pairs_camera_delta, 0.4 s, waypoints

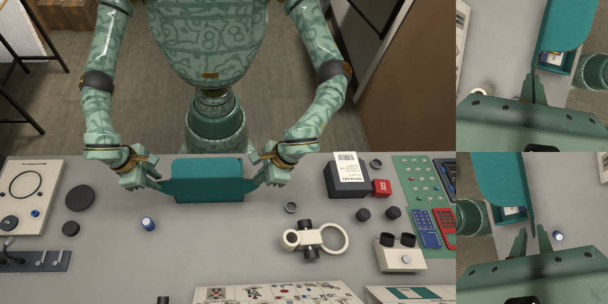R -203 83 806, 37 47 80, 4 86 -52, 22. L 86 79 810, -39 51 77, -5 -85 53, 2. Base. Camera 1683, 0 -52 -85

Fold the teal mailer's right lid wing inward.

R: position x=+2 y=+4 z=+5 rotation rx=-0.3 ry=+0.0 rz=+0.0 grip=-5 | L: position x=-3 y=+2 z=+2 rotation rx=+0.0 ry=+0.6 rz=+0.9 grip=+3 | base forward=+0 left=+0 turn_left=+0.0
